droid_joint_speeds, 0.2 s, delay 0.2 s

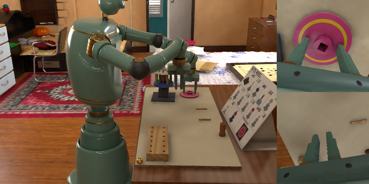R joints 83 49 -71 107 127 -125 6, 476 -242 181, 0 -1 -100, 100 7 0, 15. L joints 84 13 -95 65 108 -92 -18, 564 79 37, 0 0 -100, 99 -15 0, 58. Torso joints 311. Base. Camera 382 -1775 730, -7 93 -35, 100 6 -3

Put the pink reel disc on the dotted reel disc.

[0.00, 0.00, 0.00, 0.00, 0.00, 0.00, 0.00, 0.86, 0.00, -0.01, 0.00, -0.01, 0.01, 0.00, -0.01, 0.48, 0.000, 0.000, 0.000, 0.00]
